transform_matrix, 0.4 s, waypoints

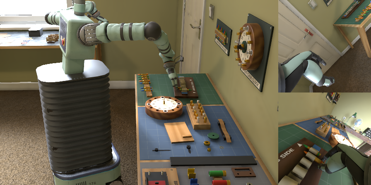R 498 -370 37, 26 -13 -96, -47 -89 -1, 2, tips 13 29 104, 13 49 106, 6 37 58. L 301 420 203, 0 1 -100, -94 34 0, 26, tips 13 -12 104, 13 -66 105, 5 -36 62. Base. Camera -285 -1783 753, 33 84 -42, 93 -37 -1
right matrix: 0.846 -0.465 0.259 0.498 -0.447 -0.885 -0.130 -0.370 0.290 -0.006 -0.957 0.037; gripper: 0.002; thumb: 0.013 0.029 0.104; index: 0.013 0.049 0.106; middle: 0.006 0.037 0.058
left matrix: -0.338 -0.941 0.002 0.301 -0.941 0.338 0.006 0.420 -0.006 0.000 -1.000 0.203; gripper: 0.026; thumb: 0.013 -0.012 0.104; index: 0.013 -0.066 0.105; middle: 0.005 -0.036 0.062
base: 0.000 0.000 0.000

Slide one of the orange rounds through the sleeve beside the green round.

right matrix: 0.844 -0.466 0.265 0.502 -0.447 -0.885 -0.132 -0.373 0.296 -0.007 -0.955 0.038; gripper: 0.000; thumb: 0.014 0.034 0.103; index: 0.014 0.043 0.104; middle: 0.006 0.037 0.059
left matrix: -0.338 -0.941 0.002 0.301 -0.941 0.338 0.007 0.420 -0.007 0.001 -1.000 0.203; gripper: 0.027
